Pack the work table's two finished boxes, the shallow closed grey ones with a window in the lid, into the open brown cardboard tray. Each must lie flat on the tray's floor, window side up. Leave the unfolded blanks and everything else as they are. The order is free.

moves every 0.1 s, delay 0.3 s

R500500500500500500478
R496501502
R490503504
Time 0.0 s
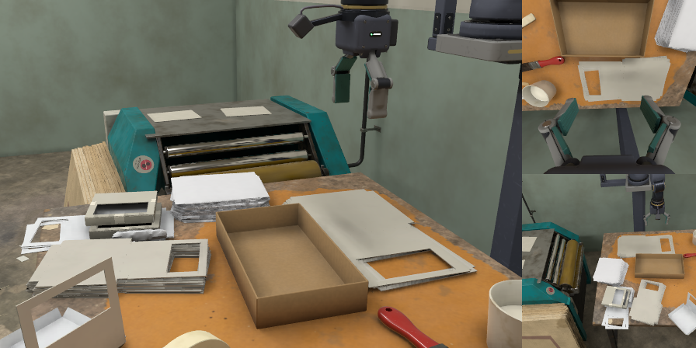C520 R537541436500600500468500595096e566418455

R480506508500501502500
R469510512499501503500
R461512515499502504500
R456514517499502505500
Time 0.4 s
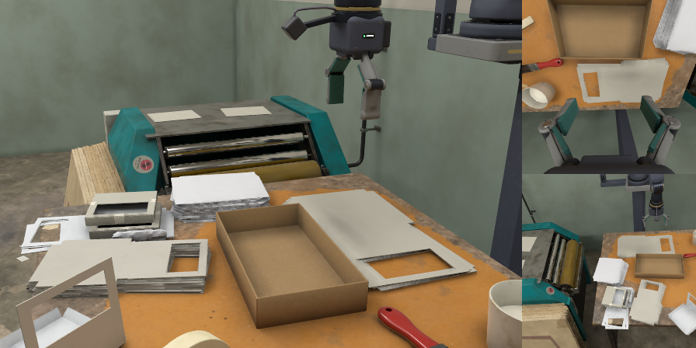C520 R534542437500600500468500595095e565419456

R454514518499502505500
R454514518499503506500
R454514518499503506500
R454514518499503507500
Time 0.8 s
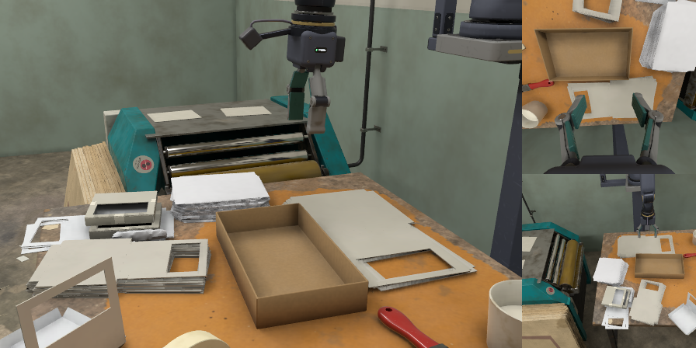C520 R516547444494600499471500596074e555425458

R453514518498503507500
R454514517498503507500
R454514517499504507500
R453514518499504508500
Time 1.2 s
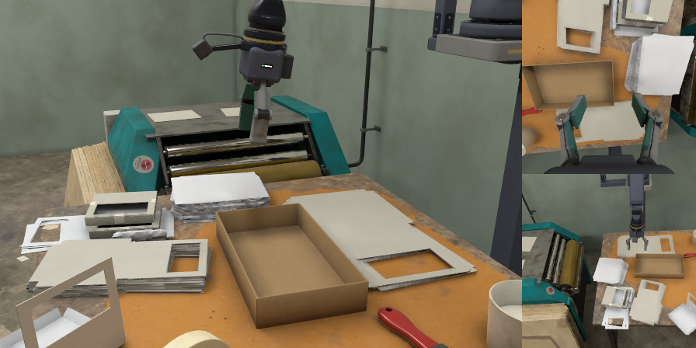C520 R496554451485599497475499597074e544433463

R453514518498503508500
R453513518498503507500
R454514518499503506500
R454515517499502506500
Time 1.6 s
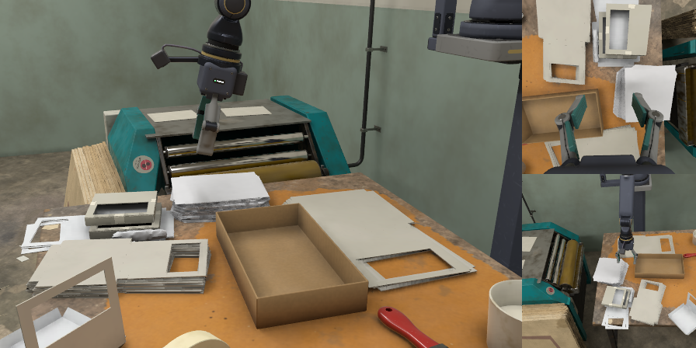C520 R472561460474597496481499598074e533448471

R456518516499502506500
R459521515499502505500
R467521512499502504500
R477519508
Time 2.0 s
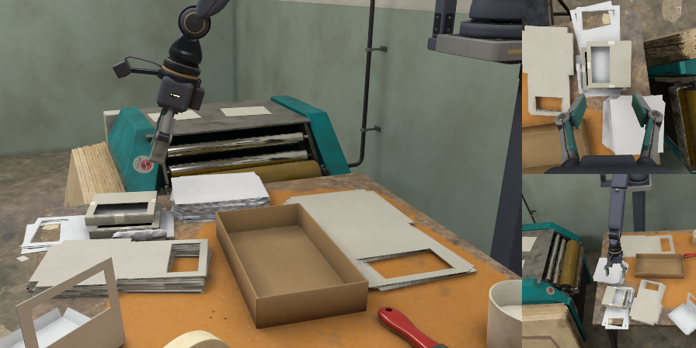C520 R452568468467594495484500599074e526465477

R486516504
R493512501
R497508500
R499506500500500501500
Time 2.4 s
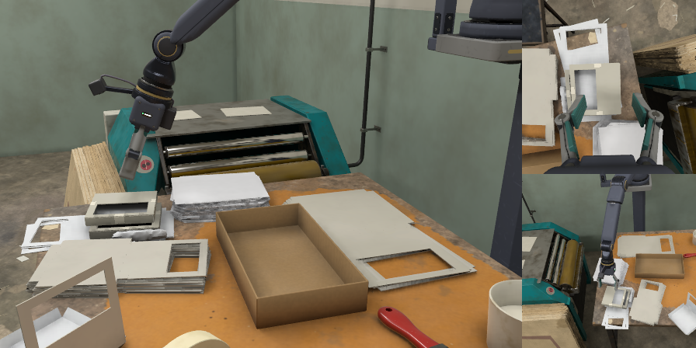C520 R442576472464593495486500599074e524479479

hold
hold
R499501499
R499505498500500501500
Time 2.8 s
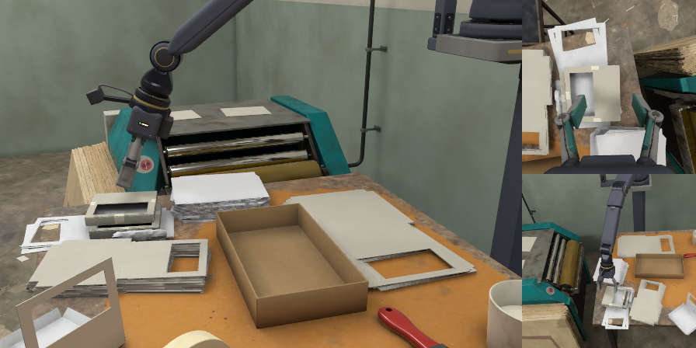C520 R441579472463593495486500599074e524485479

R500511498500500502500
R500517498500500503500
R500519498500500502487
R499515499
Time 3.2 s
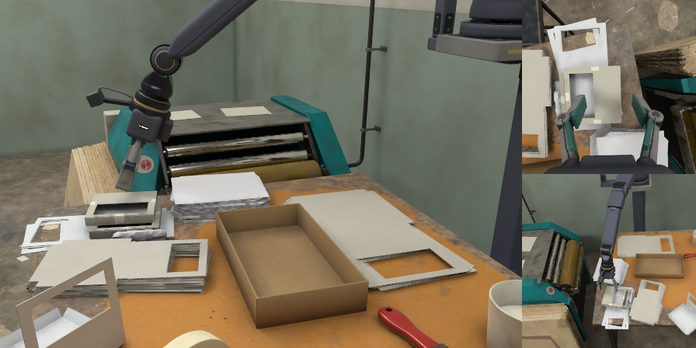C520 R440582472462592495486500599074e524488479

R500511499
R500506500
R500502500
hold
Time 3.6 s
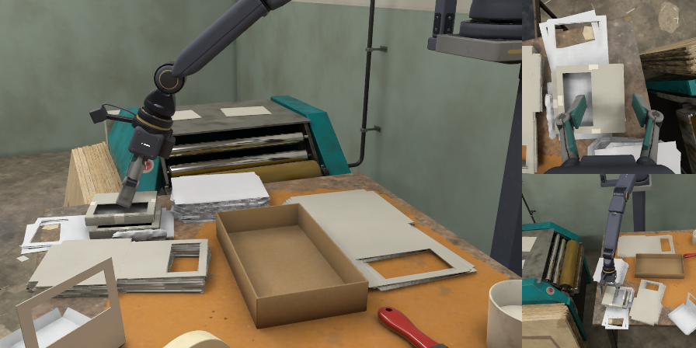C520 R440588471460592495486500599073e525495479

R500499500499500500487
hold
R500500500
hold
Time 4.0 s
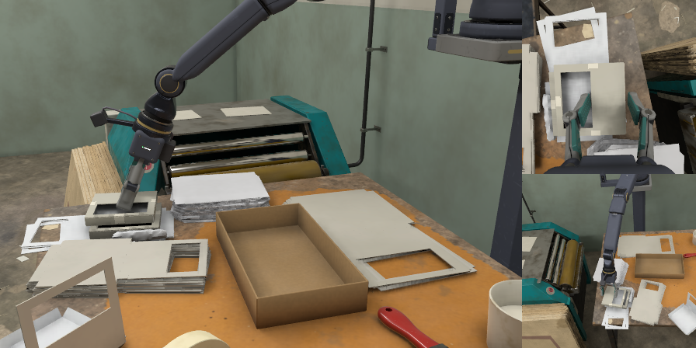C520 R440589471460591494486500599057e525495479

hold
R500501500500500500494
hold
hold
R500493500
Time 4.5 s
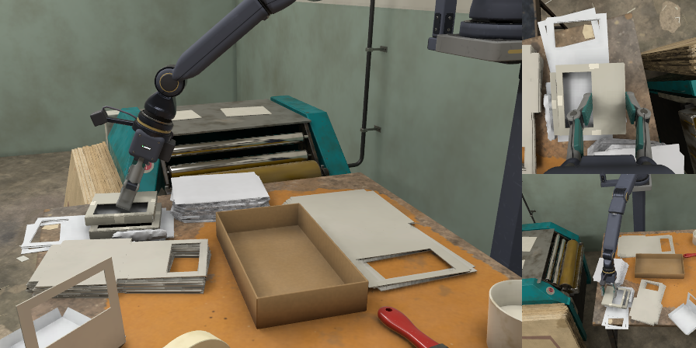C520 R440589471460591494486500599052e525495479

R501484499
R506472495
R514466489
R525471479501499500500
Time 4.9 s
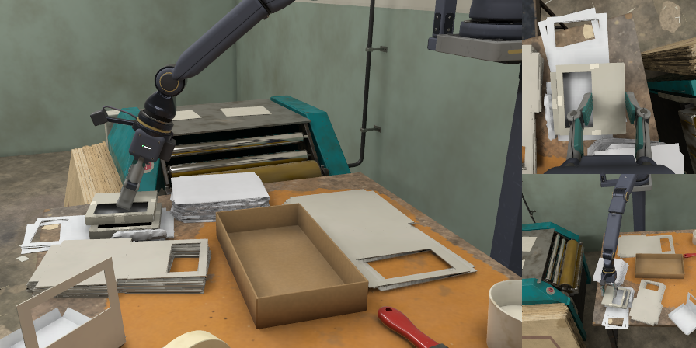C520 R440587471460591494486500599052e524491479

R535481471501498500500
R541490468500498499500
R542497466499498499500
R542500465500497499500
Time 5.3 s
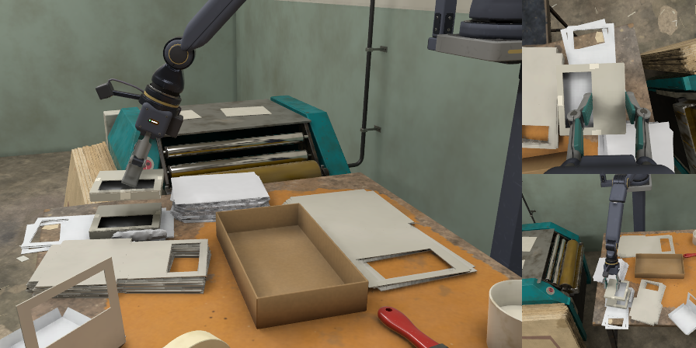C520 R449574464459591494485500599052e526468473

R542500466500497499500
R542500466500497500500
R542500467500497500500
R542500466500497499500
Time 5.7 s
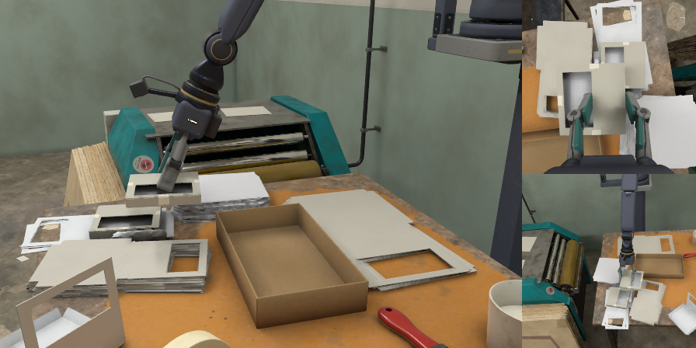C520 R465573452460591493482500598052e530459464

R542501466500497499500
R542501466500497500500
R542501466500498500500
R541502467500498499500
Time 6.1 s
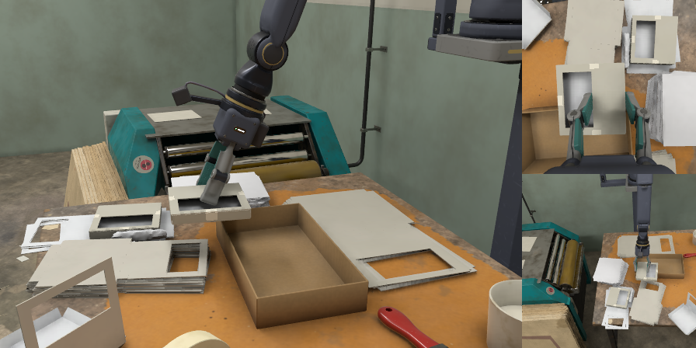C520 R486572435460591490477500597052e539452447

R539504468500498499500
R532507474
R524509481500499500500
R514509489
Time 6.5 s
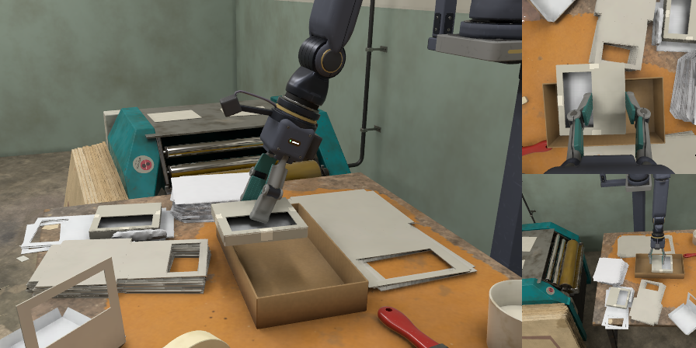C520 R505573421461591489474500597052e551450432

R507509494
R503507497
R502504499
R501502500
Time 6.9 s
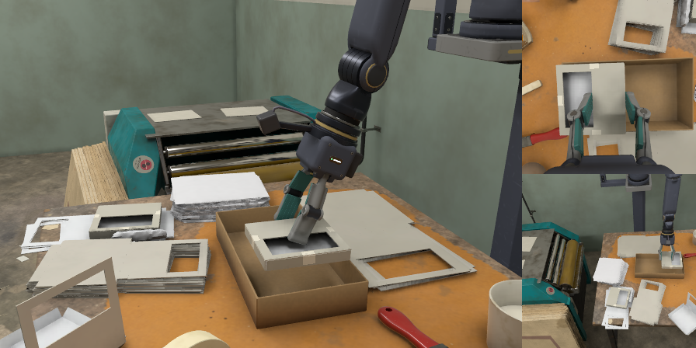C520 R513576413461591489473500596052e556453426

hold
hold
R499505501
R499511502
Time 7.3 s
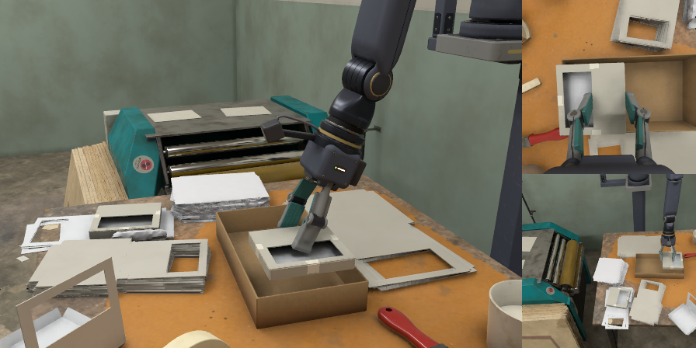C520 R514579413461591489473500596052e556455425

R500519502
R500525501
R500523500
R500517500
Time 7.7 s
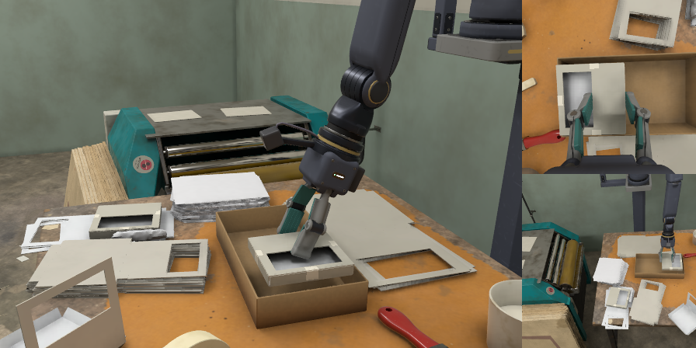C520 R514583413461591489473500596052e554459424

R500512500
R500508500
hold
R500501500
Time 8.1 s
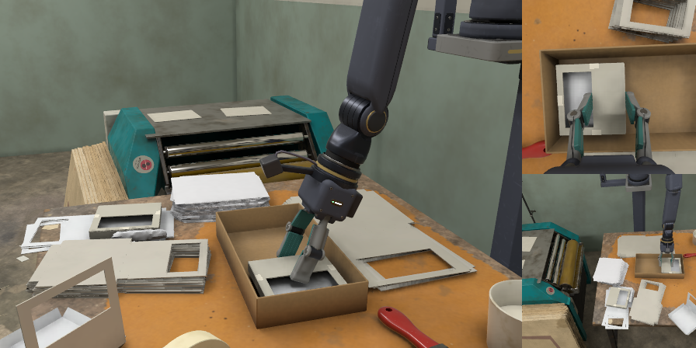C520 R514591413461591489473500596052e552466423

hold
hold
R500500500
hold
hold
hold
R500500500500500500510
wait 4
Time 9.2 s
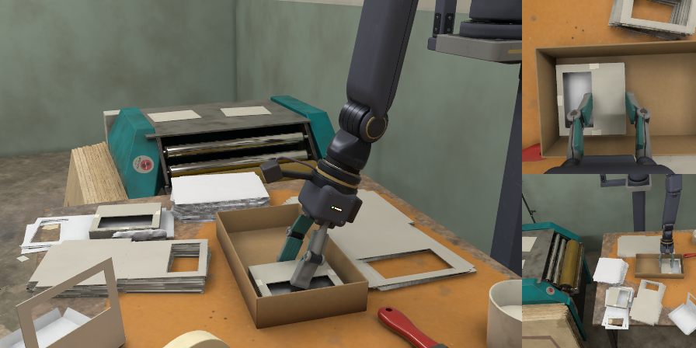C520 R514593413461591489473500596052e552468423

hold
R500497500
R500490500
R499480500
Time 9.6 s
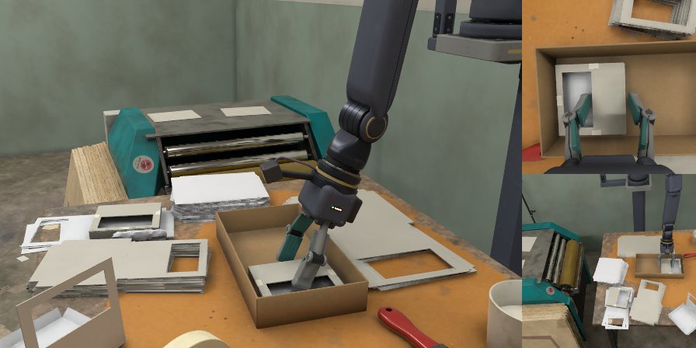C520 R514593413461591489473500596062e552468423

R498467502
R491461507500500500512
R477467517501501500500
R465479526
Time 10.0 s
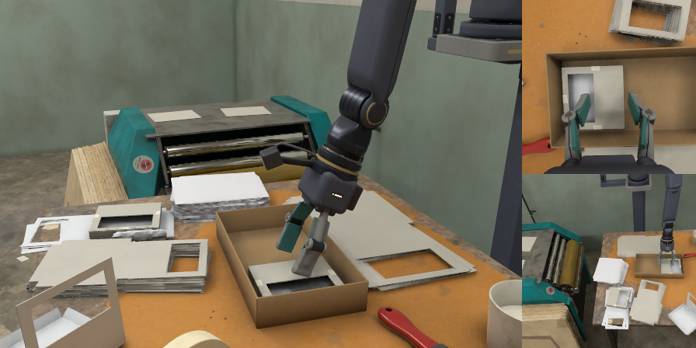C520 R514586414461591489473500596062e553463424

R459490532500502499500
R457497533500503499500
R457499533500503500500
R456500534500502500500
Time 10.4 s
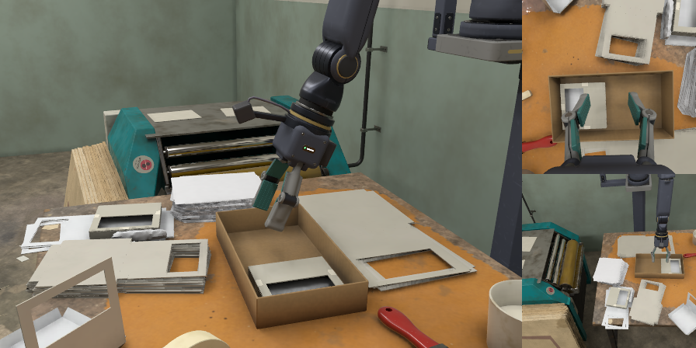C520 R500573424461592490474500597067e547451437

R456500533500502500500
R457499533500503500500
R457500533500503500500
R456500533500503500500
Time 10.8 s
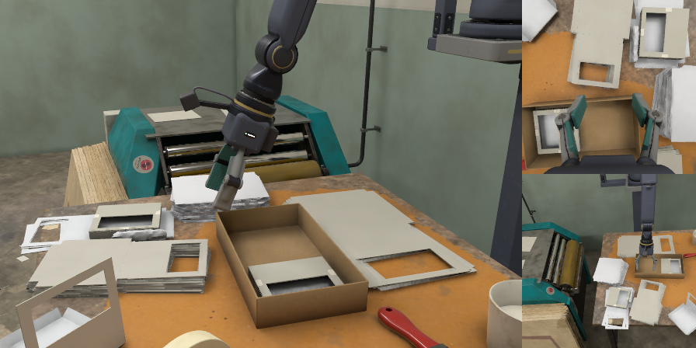C520 R483573437461592491478500597074e538453448

R457501533500503500500
R458503533
R459508532500502500500
R463513529
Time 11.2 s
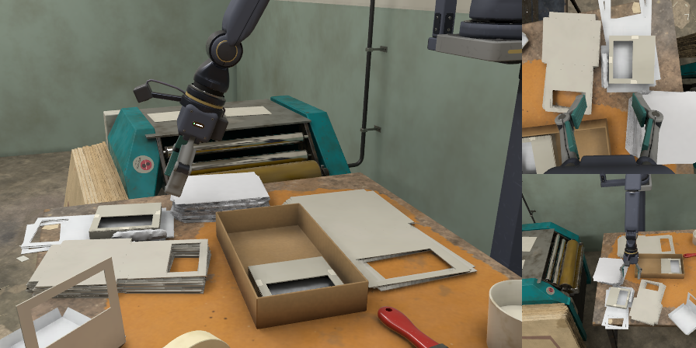C520 R461573453462592493483500598074e529463466

R472517521500501501500
R483518512500501501500
R491516505
R496512502
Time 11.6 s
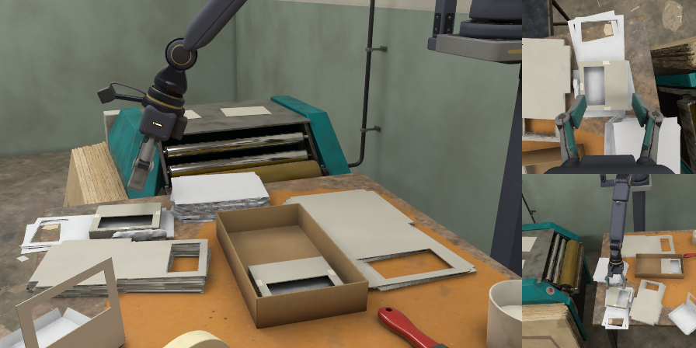C520 R445579465462592494485500599074e524479475

R499508500
R500504499
R500502499
hold
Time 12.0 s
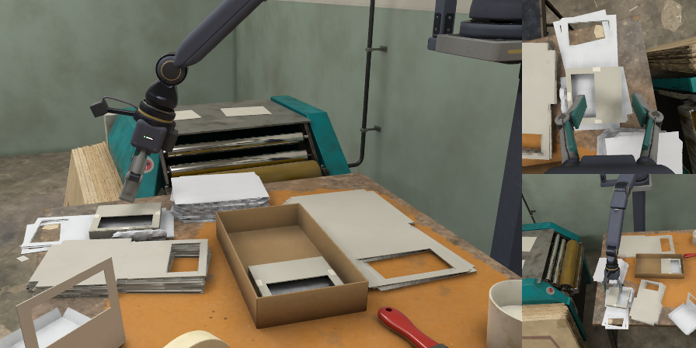C520 R443584467462592494485500599074e524487476

hold
R500505499
R500509499
R500513499
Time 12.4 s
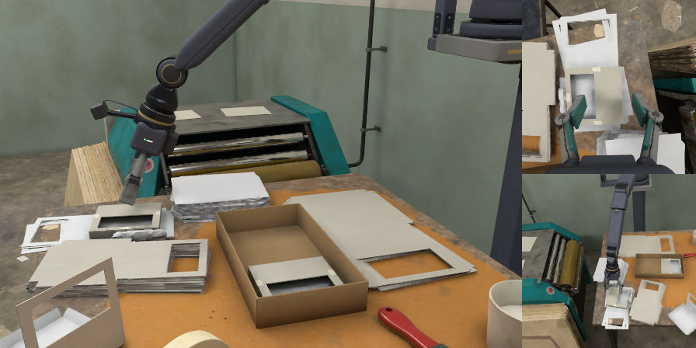C520 R443585467462592494485500599074e524487476

R500516500500501500487
R500514500
R500509500
R500505500
